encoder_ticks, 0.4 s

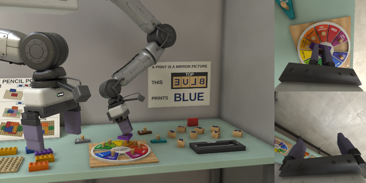R joints 50 21 -72 74 -125 78 22, 551 -104 233, 2 6 -100, 45 -89 -4, 94. L joints 17 51 -99 109 -5 -75 -35, 160 300 89, 26 28 -92, 75 -66 1, 13. Torso joints 602. Base. Camera 1134 -282 413, -83 54 -15, 54 84 -1
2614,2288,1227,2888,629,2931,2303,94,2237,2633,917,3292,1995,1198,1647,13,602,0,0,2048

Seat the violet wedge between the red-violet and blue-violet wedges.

2614,2288,1227,2889,629,2931,2303,94,2234,2578,1003,3267,2108,1127,1736,0,602,0,0,2048
